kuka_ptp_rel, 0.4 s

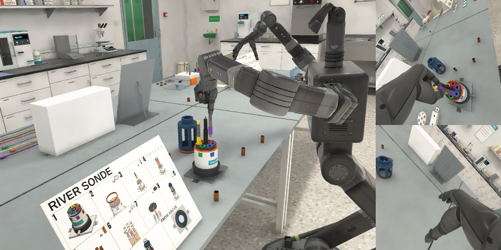R joints 110 82 -59 105 -90 101 -158, 381 -439 386, 0 0 -100, 100 0 0, 96, tips 15 -12 123, 21 106 124, 4 106 125, -13 107 122, -28 104 102. L joints 123 54 -103 107 119 -60 -18, 444 155 275, 0 1 -100, -40 92 0, 1, tips 15 -34 124, 16 -57 126, 7 -45 65, -10 -42 58, -22 -41 52. Torso joints 262. Base. Camera 199 1235 626, 28 -90 -34, -96 -28 -3

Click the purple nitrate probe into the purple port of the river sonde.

R: PTP_REL {A1 0.08, A2 -0.03, A3 0.06, A4 0.03, A5 0.02, A6 0.11, A7 0.05}
L: PTP_REL {A1 -3.19, A2 -3.50, A3 -0.62, A4 0.04, A5 1.15, A6 2.80, A7 -5.47}
L: GRIP(0.0)
